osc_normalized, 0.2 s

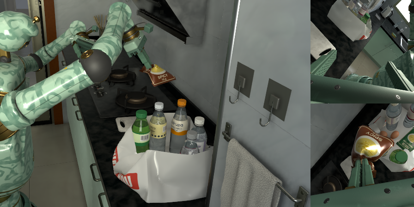R 599 -56 367, 52 -7 -85, -48 -84 -23, 3. L 433 279 301, 14 -88 -45, -84 -34 43, 110. Camera 226 -1153 729, 32 85 -41, 94 -33 5

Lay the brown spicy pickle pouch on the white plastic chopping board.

[0.079, 0.235, -0.141, 0.014, -0.036, 0.174, 1.00, 0.000, 0.000, 0.000, 0.000, 0.000, 0.000, -1.00]
